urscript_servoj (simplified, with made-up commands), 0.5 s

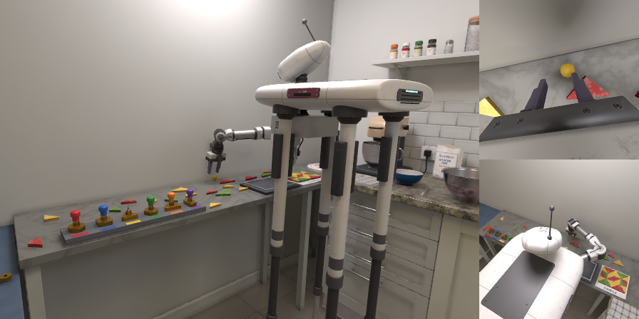R joints 51 99 -90 114 -95 79 -118, 746 50 927, 26 2 -97, 3 -100 -1, 48. Torso joints 622. Base. Camera -644 982 1320, 76 -62 -19, -63 -78 2
servoj([0.8960, 1.7331, -1.5679, 1.9872, -1.6511, 1.3744, -2.0511])
rq_move(144)
set_torso([0.622])
set_base([0.000, 0.000, 0.0000])

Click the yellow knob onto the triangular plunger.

servoj([0.9159, 1.7164, -1.5871, 1.9441, -1.6623, 1.3549, -2.1137])
